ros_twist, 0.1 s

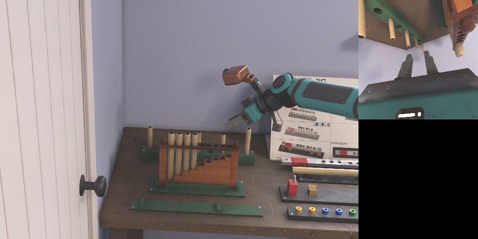R 649 -442 192, 75 -8 -65, 10 99 0, 29. Camera 376 1211 1008, 23 -87 -44, -96 -28 3

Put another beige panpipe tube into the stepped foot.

twist: {linear: {x: -0.140, y: -0.196, z: -0.058}, angular: {x: 0.00, y: 0.00, z: 0.00}}
gripper: {position: 0.033}
